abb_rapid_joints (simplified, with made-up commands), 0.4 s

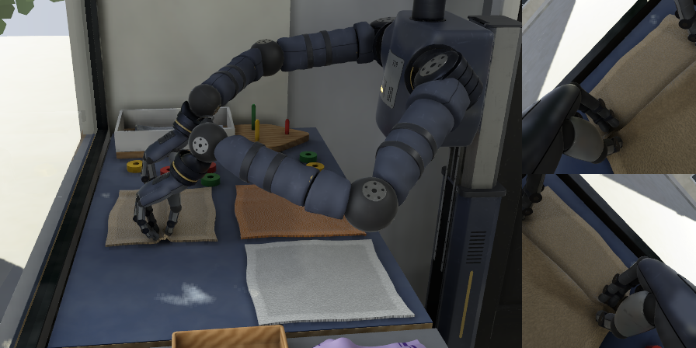R joints 83 1 -93 64 54 -61 59, 649 103 952, 0 2 -100, 97 26 1, 11, tips 15 31 125, 22 57 127, 4 59 126, -13 53 122, -27 58 110. L joints 49 44 -41 88 50 -69 19, 641 287 952, 0 -2 -100, -99 16 0, 13, tips 15 -31 125, 22 -59 127, 4 -60 126, -13 -50 122, -28 -56 109. Torso joints 723. Base. Camera 519 1380 1544, -6 -91 -40, -100 7 1
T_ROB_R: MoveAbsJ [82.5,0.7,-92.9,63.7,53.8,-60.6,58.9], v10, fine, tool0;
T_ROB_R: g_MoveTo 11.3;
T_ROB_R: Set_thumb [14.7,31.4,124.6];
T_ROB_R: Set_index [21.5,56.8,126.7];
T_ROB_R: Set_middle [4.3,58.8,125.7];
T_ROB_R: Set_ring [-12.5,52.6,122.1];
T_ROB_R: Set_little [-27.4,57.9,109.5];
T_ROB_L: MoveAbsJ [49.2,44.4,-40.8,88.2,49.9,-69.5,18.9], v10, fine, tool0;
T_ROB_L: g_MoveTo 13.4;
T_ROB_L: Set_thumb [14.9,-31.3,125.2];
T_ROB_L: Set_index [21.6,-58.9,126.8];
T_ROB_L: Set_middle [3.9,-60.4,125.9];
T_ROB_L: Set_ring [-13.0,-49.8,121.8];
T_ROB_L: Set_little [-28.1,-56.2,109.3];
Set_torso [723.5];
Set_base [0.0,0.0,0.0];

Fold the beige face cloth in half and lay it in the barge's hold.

T_ROB_R: MoveAbsJ [82.3,0.5,-93.0,63.3,54.0,-60.6,58.6], v10, fine, tool0;
T_ROB_R: g_MoveTo 0.0;
T_ROB_R: Set_thumb [14.7,37.5,124.1];
T_ROB_R: Set_index [20.9,51.3,125.6];
T_ROB_R: Set_middle [4.3,49.8,124.9];
T_ROB_R: Set_ring [-12.5,47.1,121.1];
T_ROB_R: Set_little [-27.5,48.9,109.6];
T_ROB_L: MoveAbsJ [49.1,44.4,-40.9,87.9,49.9,-69.5,18.8], v10, fine, tool0;
T_ROB_L: g_MoveTo 0.0;
T_ROB_L: Set_thumb [14.8,-39.1,124.3];
T_ROB_L: Set_index [21.3,-49.2,124.8];
T_ROB_L: Set_middle [3.9,-51.6,125.1];
T_ROB_L: Set_ring [-12.9,-48.0,121.6];
T_ROB_L: Set_little [-27.3,-49.0,109.4];
